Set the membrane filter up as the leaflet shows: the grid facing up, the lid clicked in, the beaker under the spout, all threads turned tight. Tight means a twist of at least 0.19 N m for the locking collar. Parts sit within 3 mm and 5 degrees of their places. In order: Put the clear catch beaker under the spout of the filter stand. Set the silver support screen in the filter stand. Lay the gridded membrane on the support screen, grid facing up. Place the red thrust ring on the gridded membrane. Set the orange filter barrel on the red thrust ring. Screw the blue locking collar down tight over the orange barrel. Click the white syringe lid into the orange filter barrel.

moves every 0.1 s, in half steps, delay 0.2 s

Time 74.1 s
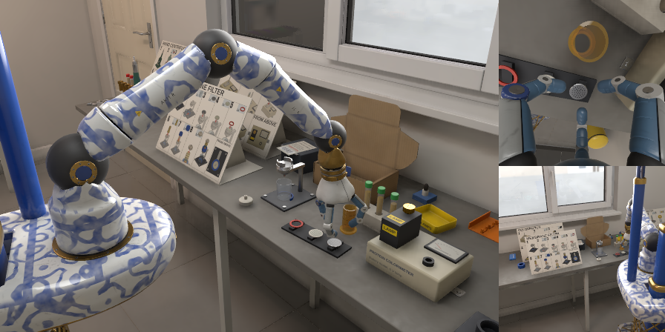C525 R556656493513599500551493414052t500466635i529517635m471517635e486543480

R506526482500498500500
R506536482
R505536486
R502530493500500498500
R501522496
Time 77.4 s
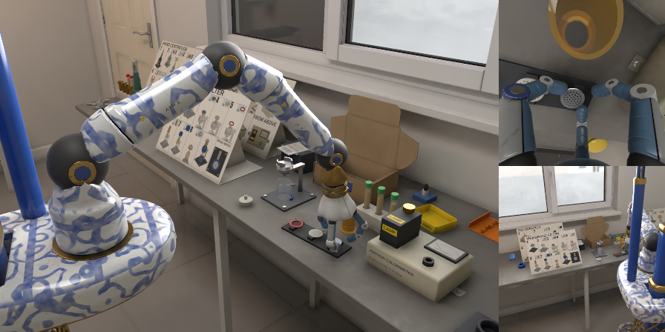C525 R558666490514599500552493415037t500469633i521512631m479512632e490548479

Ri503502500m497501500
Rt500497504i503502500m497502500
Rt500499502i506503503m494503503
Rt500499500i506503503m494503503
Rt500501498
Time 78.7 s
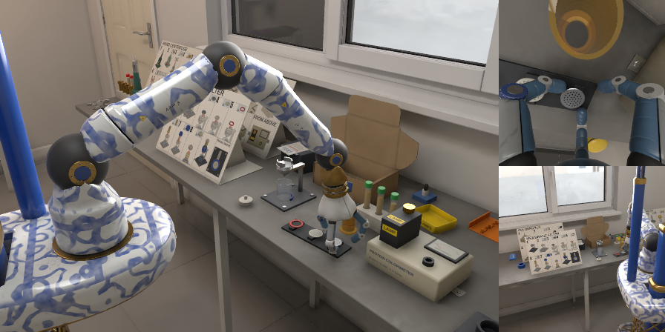C525 R558666490514599500552493415052t500466635i529517635m471517635e490548479

hold
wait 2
Rt500506497i496497497m504498497
hold
Rt500504498i496498498m504498498
Ri496498500m504498500
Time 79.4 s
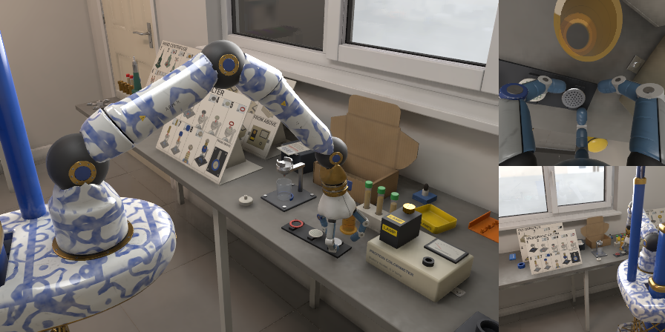C525 R558665491514599500552493415047t500469634i528516634m472516634e490548479

Ri496498500m504498500
Rt500501500i496498500m504498500
Rt500497501i499500500m501499500
Rt500499500i499500499m501498499
Rt500501499i497498499m504497499
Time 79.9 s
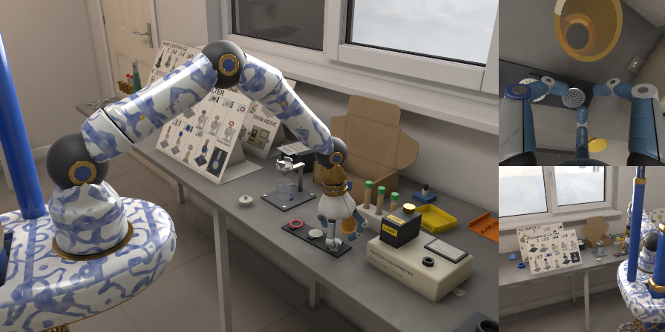C525 R557665491514599500552493415039t500470633i522513633m477514633e490548479

Rt500503499
Rm503498499
hold
hold
R500488500
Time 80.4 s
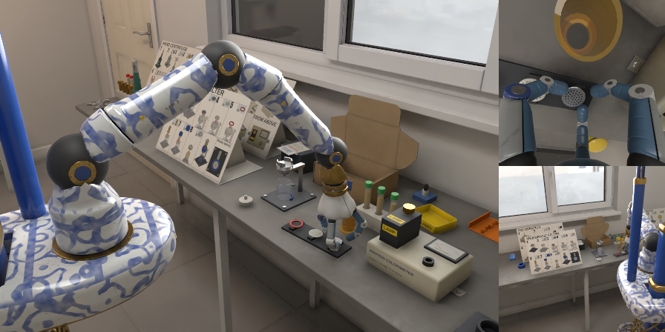C525 R557665491514599500552493415036t500469633i519511632m479514633e490548479

R500474500
R500462500
R498454500500500502500
R496434507500498502500e481462490
R491418515499496502500e471454491
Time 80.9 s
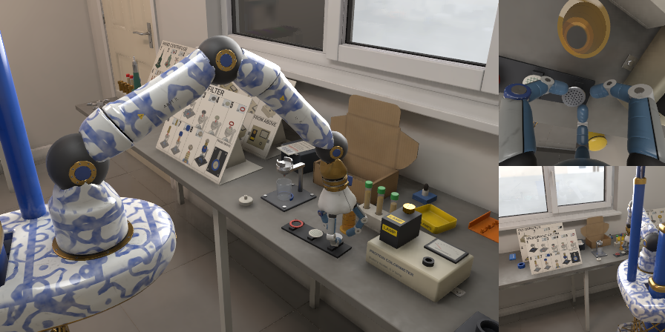C525 R558659491514599500552493415036t500469633i519511632m479514633e488543479

R484414527498492500500e467454498
R477422541500486502500e462458505
R468422562500480502500e459460510
R460424580500474502500
R456424594500470500500
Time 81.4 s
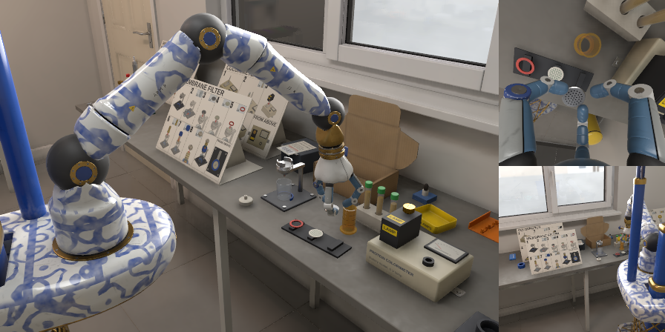C525 R554639498513599502559494419036t500470633i519511632m479514633e478532479

R454426602500468500500
R451430607500466500500
R447438610500464500500
R445456609500466500500
R444474607500468502500
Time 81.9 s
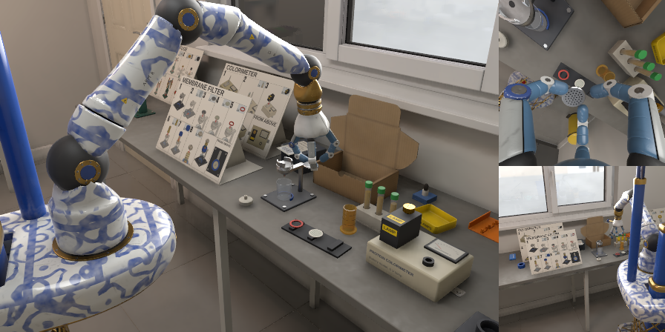C525 R541620523513599505579493439036t500470633i519511632m479514633e468525484

R451496593500474502500
R462514571502480500500
R474530546502488500500
R487536524500494500500
R496526507
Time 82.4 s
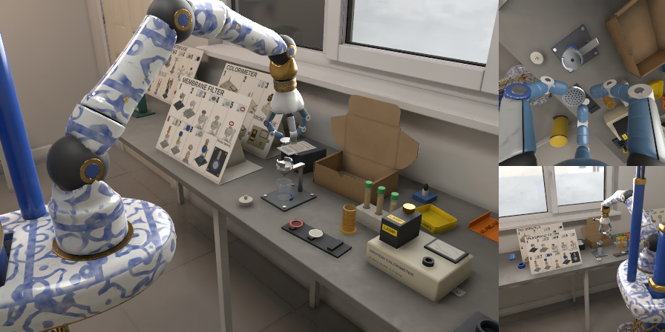C525 R528617547511599508591493460036t500470633i519511632m479514633e464528492

R499510502
hold
hold
R505520511502498500500
R510540522
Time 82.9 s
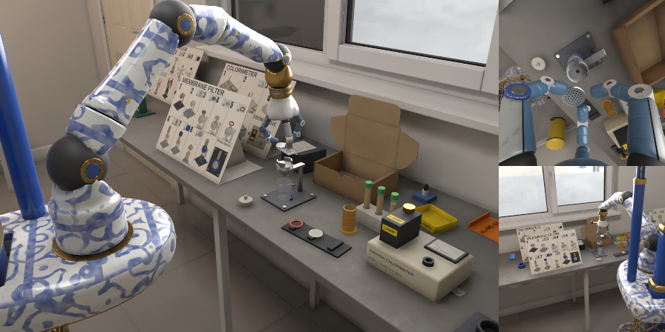C525 R527622549511599508592493461036t500470633i519511632m479514633e465529493

R513554526
R509554520
R505542511
R501528504
R498518500
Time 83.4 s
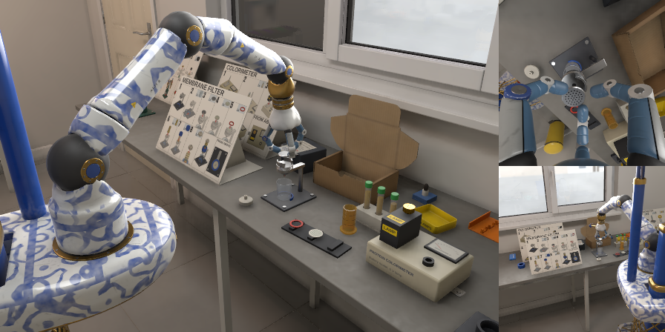C525 R529633554511599508592493462036t500470633i519511632m479514633e469538498

R500514500
R500512500
R500512500
hold
hold
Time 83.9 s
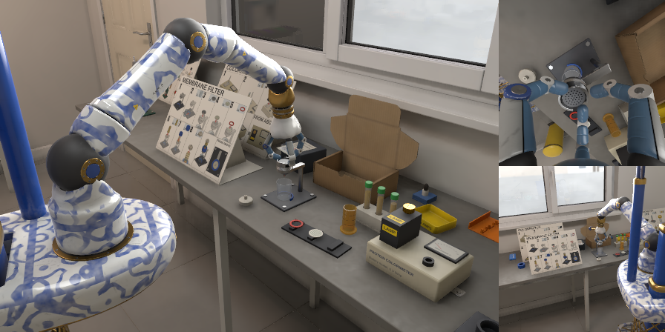C525 R530638554511599509592493462036t500470633i519511632m479514633e470539499

hold
Rt500501499m501498499
Rt500501500m501500500
Rt500499501i501501500m499501500
Rt500498503i502501500m498501500
Ri503502500m496502500
Rt500497503i505503500m495502500
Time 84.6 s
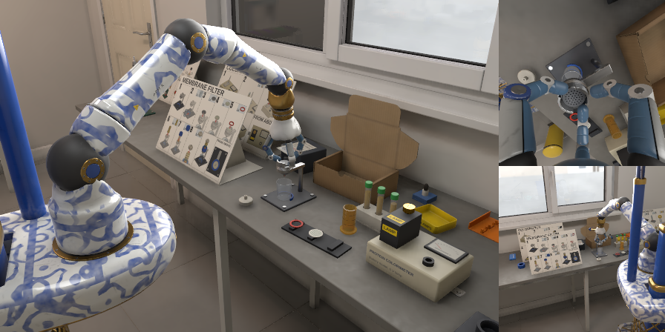C525 R529638554511599509592493462037t500469634i519511632m479514633e470540499

Rt500497502
hold
Rt500496501
Rt500496500
hold
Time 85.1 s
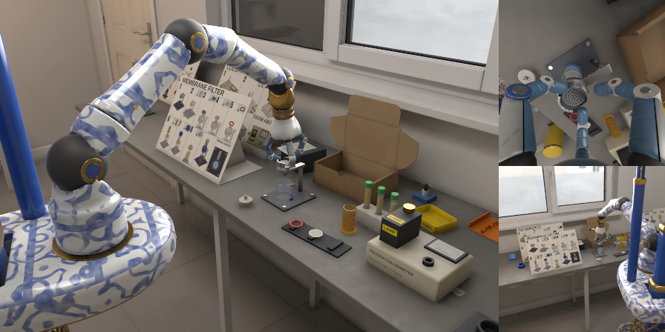C525 R530638554511599509592493462045t500468635i525514632m474516633e470539499

Rt500498499
Rt500499498
R500490500t500496500i504502503m497501502
R500472500t500496502i505503503
R501454498500498500500t500499504i504502503
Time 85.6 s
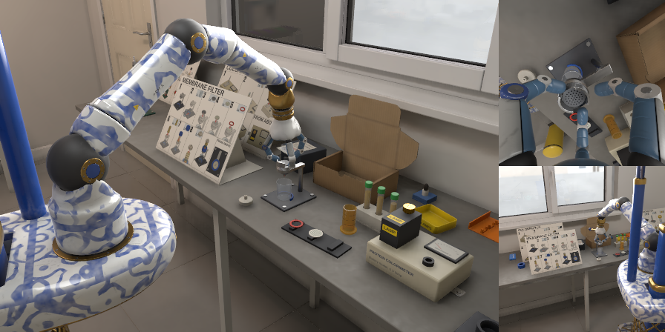C525 R529638554511599509592493462048t500465633i525515632m473517633e470539499

R502446491502496500500t500502501
R507452478505492495500t500504499
R512462458508488490500t500502499
R521478435511480487500
R528498413512474483500
